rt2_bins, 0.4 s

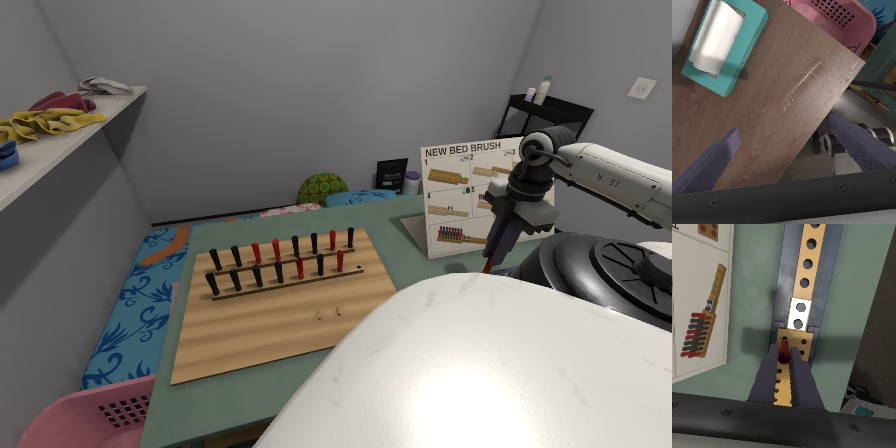R 87 -645 867, 0 0 -100, -76 65 0, 16. L 491 385 1043, 0 0 -100, 0 -100 0, 128. Base. Head -55 38. Camera 120 -71 1313, 45 -65 -62, -82 -57 0

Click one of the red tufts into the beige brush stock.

0 127 127 119 128 128 128 243 128 128 128 128 128 128 0 128 128 128 128 128
